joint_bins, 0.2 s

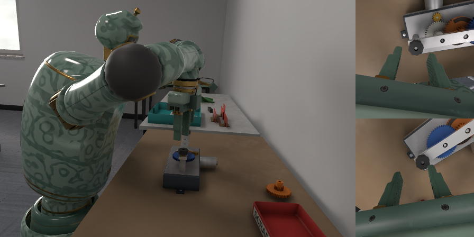R joints 142 52 -97 128 -100 113 65, 422 -200 173, -1 0 -100, 45 89 0, 44. L joints 145 16 -104 108 -86 93 -152, 452 19 160, 0 1 -100, -48 -88 0, 44. Torso joints 130. Base. Camera 392 -892 383, 2 97 -23, 100 -1 5

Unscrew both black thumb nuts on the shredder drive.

121 128 134 127 124 131 207 102 128 128 128 128 128 128 128 102 128 128 128 128
